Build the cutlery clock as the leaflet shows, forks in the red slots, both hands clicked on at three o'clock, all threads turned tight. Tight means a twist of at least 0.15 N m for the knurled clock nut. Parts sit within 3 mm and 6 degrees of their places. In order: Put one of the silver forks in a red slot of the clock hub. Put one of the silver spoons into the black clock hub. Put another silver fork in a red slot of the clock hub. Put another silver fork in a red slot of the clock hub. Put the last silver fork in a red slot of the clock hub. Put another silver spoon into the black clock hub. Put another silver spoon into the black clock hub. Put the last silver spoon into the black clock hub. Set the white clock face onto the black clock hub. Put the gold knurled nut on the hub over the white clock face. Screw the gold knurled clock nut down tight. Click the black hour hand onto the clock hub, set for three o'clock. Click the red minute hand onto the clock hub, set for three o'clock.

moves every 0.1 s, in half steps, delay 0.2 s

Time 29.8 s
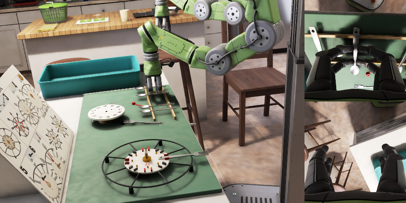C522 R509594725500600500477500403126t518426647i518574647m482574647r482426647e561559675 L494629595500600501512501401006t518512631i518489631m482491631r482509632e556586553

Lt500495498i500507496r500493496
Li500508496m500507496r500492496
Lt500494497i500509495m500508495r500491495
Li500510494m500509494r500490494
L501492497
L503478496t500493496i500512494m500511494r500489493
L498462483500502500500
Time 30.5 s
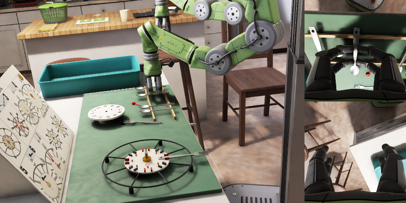C522 R509594725500600500477500403126t518426647i518574647m482574647r482426647e561559675 L494629595500600500512500401005t518511631i518490631m482491631r482509631e556585553

L495454460500508500500t500492495i500513493m500512493r500487492
L486454426500514500500
L480464393500522500500
L476476373500526500500
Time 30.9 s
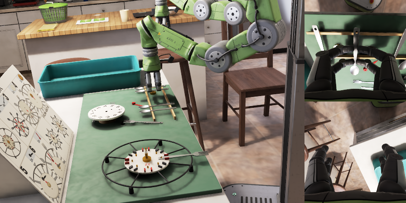C522 R509594725500600500477500403126t518426647i518574647m482574647r482426647e561559675 L493622590500600501508501400005t518511631i518490631m482491631r482509631e557582551

L474488365500528500500
L473494363498528501500
L473498363498528501500
L473500363498528501500
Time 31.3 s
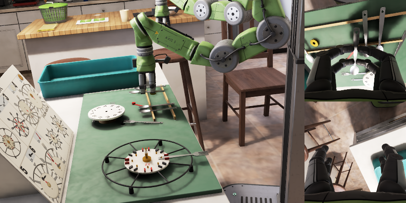C522 R509594725500600500477500403126t518426647i518574647m482574647r482426647e561559675 L488617565500600502490502400005t518511631i518490631m482491631r482509631e557581544

L475500362497528499500
L475500362497528499500
L473500363498526501500
L473500363496526502500
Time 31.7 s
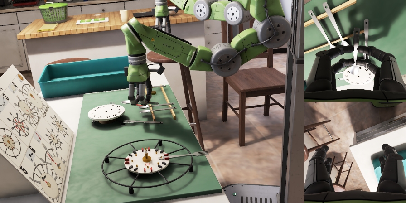C522 R509594725500600500477500403126t518426647i518574647m482574647r482426647e561559675 L482617537501600501471501404005t518511631i518490631m482491631r482509631e553582537

L472500361496528502500
L473502363498528501500
L473504363498528501500
L476510373498526501500
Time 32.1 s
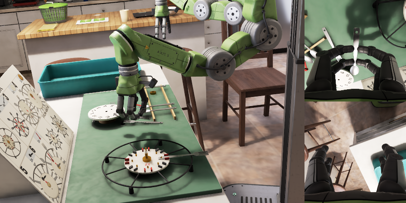C522 R509594725500600500477500403126t518426647i518574647m482574647r482426647e561559675 L477618509501600501453501412005t518511631i518490631m482491631r482509631e544583528

L479516391499522503500
L485522420497516504500t500491494i500513491
L490524451496510502500
L497522477
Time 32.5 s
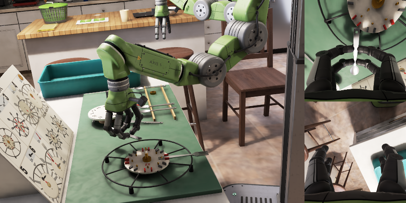C522 R509594725500600500477500403126t518426647i518574647m482574647r482426647e561559675 L472621485501600502439502421005t518511631i518490631m482491631r482509631e536584516

L499514494498502501500
L500508500
L501502502
hold
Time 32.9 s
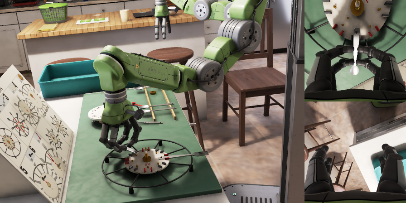C522 R509594725500600500477500403126t518426647i518574647m482574647r482426647e561559675 L471625480500600500436501423005t518511631i518490631m482491631r482509631e535585515

hold
hold
L506500499500498500500
hold
hold
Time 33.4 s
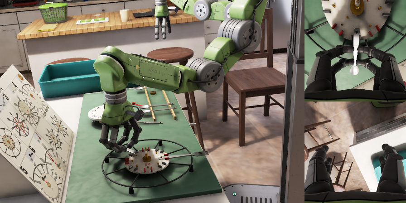C522 R509594725500600500477500403126t518426647i518574647m482574647r482426647e561559675 L471625480500600500436500423005t518511631i518490631m482491631r482509631e535586515

L503502501
L503504501
L502506499
L502506499
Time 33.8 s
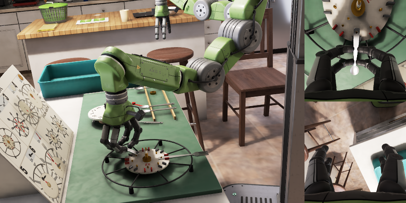C522 R509594725500600500477500403126t518426647i518574647m482574647r482426647e561559675 L471626480500600500437500423005t518511631i518490631m482491631r482509631e536586516

L503506501
L503508501
hold
hold
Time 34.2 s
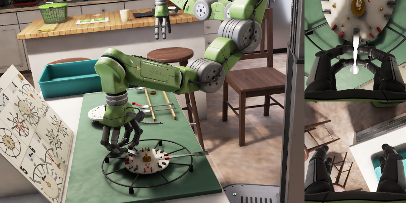C522 R509594725500600500477500403126t518426647i518574647m482574647r482426647e561559675 L471627480500600500437500423006t518511630i518490630m482491631r482509631e536586516

hold
L502498499
L502490499
L502486499
L503484501
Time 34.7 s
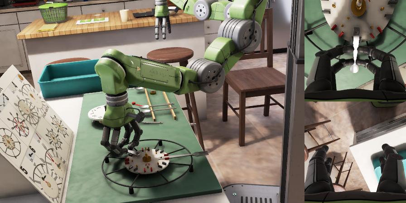C522 R509594725500600500477500403126t518426647i518574647m482574647r482426647e561559675 L471627480500600500437500423005t518511630i518490630m482491631r482508631e536586516

hold
L503494501
hold
hold
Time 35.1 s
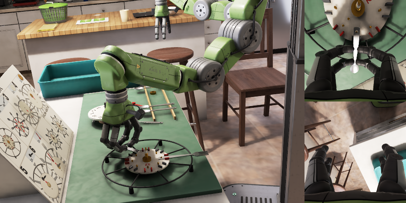C522 R509594725500600500477500403126t518426647i518574647m482574647r482426647e561559675 L471625480500600500437500423005t518511630i518490630m482491631r482508631e536585515

L502500499501500502500
L498502501503500505500
L496502502506498508500
L499502503505500506500
L503502501
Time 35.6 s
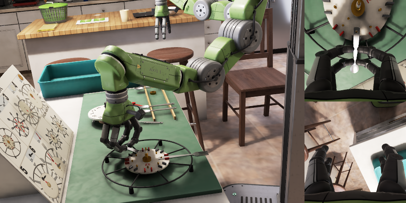C522 R509594725500600500477500403126t518426647i518574647m482574647r482426647e561559675 L471625480498600501437500423005t518511630i518490630m482491631r482508631e536586515

L503504501
L502504499
L500504500
L502506499
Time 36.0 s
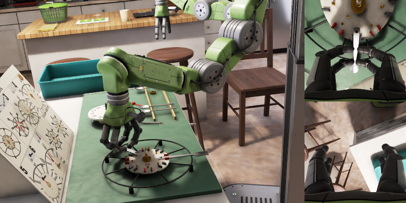C522 R509594725500600500477500403126t518426647i518574647m482574647r482426647e561559675 L471626480496600503437500423005t518511630i518490630m482491631r482508631e537586515

L503506501
L503504501
hold
hold
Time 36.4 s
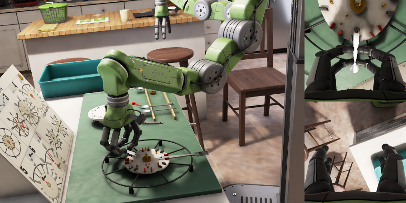C522 R509594725500600500477500403126t518426647i518574647m482574647r482426647e561559675 L470627480496600503437500423005t518511630i518490630m482491631r482508631e537587515

hold
L502498499500498500500t500496498i500507497m500507496r500494496
L502498499500496500500t500500499i500501500m500501500r500499500
Lt500501500i500499500m500499500r500501500
Lt500502500i500498500m500498500r500502500
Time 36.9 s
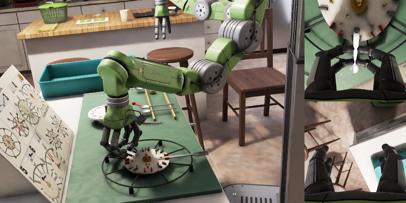C522 R509594725500600500477500403126t518426647i518574647m482574647r482426647e561559675 L470627480496600503438500422005t518511630i518490631m482491631r482509631e537587515

Lt500503500i500497500m500497500r500503500
Lt500507500i500493500m500492500r500509500
Lt500505500m500492499
Li500495500
